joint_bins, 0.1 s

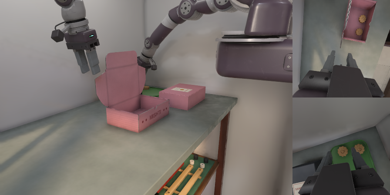R joints 10 77 8 44 1 20 -3, 713 -300 89, 50 -8 -86, -14 -99 1, 63. L joints 10 36 23 75 19 50 -112, 523 210 216, 0 -26 -97, -100 -2 0, 39. Torso joints 843. Base. Camera -18 678 318, 54 -79 -28, -83 -56 -1

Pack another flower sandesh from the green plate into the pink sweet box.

128 131 129 126 128 122 128 170 128 128 128 128 128 128 128 107 128 128 128 128
